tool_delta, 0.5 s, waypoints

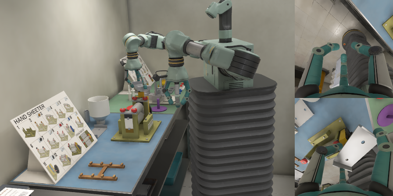R -101 447 1798, 0 100 0, 97 0 26, 107, tips 0 -12 147, 75 40 145, -78 38 144. L 93 401 1283, -1 100 1, -81 -1 58, 33, tips 0 30 147, 18 -11 147, -18 -11 147. Base. Camera 669, -2 28 96, 100 7 0

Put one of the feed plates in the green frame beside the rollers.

R462512496499501442485i477497506m521497507 L500500500500500500499t500500500i500500500m500501500
